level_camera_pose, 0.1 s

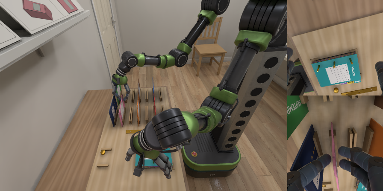R -167 541 677, 2 94 -33, 100 -3 0, 11, tips 0 -15 146, 12 13 147, -12 13 146. L -22 489 242, 0 100 2, -94 0 35, 126, tips 0 75 145, 12 -74 147, -12 -74 147. Base. Camera 1452, -4 62 79, 100 7 0
R458635419502594467600497500011t500500500i500500500m500500500 L494622310500600502406500535126t500500500i500500500m500500500 B500500500

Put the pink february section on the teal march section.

R458635419503594467600497500002t500504500i500496500m500497500
